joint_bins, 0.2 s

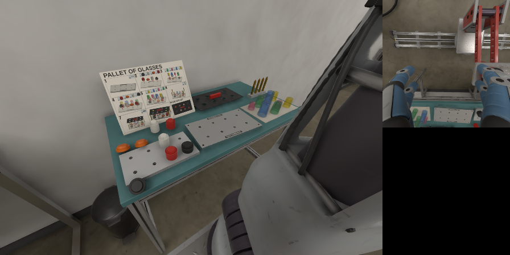R joints 117 -1 98 0 82 150, 107 -365 330, -1 0 -100, -4 100 0, 123, tips 18 -70 147, 18 69 147, -18 69 147, -18 -69 147. Torso joints 369. Base. Camera 300 146 467, 66 -39 -64, -51 -86 0

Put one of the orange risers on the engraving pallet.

102 120 141 125 124 129 212 128 134 128 128 122 128 128 122 128 128 134 128 128 128 128 128
